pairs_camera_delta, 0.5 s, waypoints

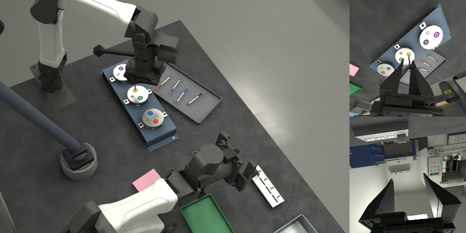R 187 124 1333, 79 -29 53, -57 -67 48, 75. L -126 -110 1479, -2 52 85, 34 -80 50, 20. Camera 1306, 5 -54 -84

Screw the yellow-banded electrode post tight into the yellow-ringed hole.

R: position x=+0 y=+0 z=+0 | L: position x=+7 y=+2 z=+1 rotation rx=+2.2 ry=-31.7 rz=-50.3
